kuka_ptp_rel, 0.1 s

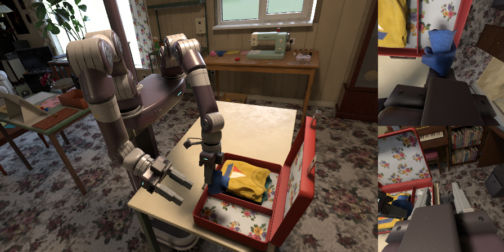R joints 54 22 54 106 -53 -66 -2, 405 -396 292, 90 -1 -43, -1 -100 1, 50. L joints -45 64 12 65 22 30 27, 409 -226 175, -1 -25 -97, 0 -97 25, 13. Torso joints 844. Base. Camera 645 -723 770, -43 73 -54, 89 44 -11

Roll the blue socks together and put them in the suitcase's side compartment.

R: PTP_REL {A1 0.16, A2 -0.09, A3 0.04, A4 0.11, A5 -0.14, A6 -0.09, A7 -0.06}
L: PTP_REL {A1 -0.07, A2 -0.21, A3 0.12, A4 0.26, A5 0.05, A6 -0.22, A7 -0.02}
L: GRIP(10.7)
